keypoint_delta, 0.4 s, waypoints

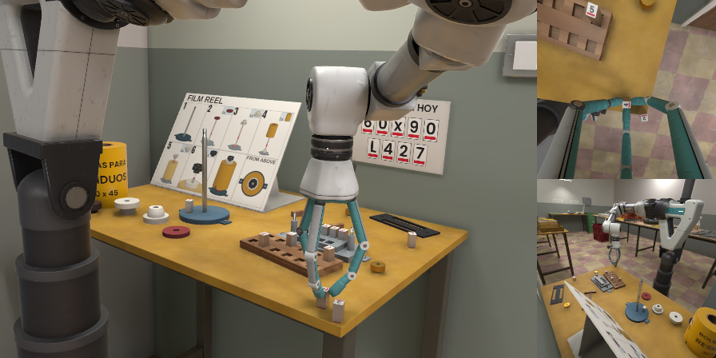R 94 331 704, 0 100 0, 53 0 -85, 14, tips 0 -15 199, 12 8 199, -10 6 198. Base. Camera 1162, 1 23 97, 100 -3 0

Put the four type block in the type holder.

R501446509508500489491500512t500503499i497497499m501500500 B500500500
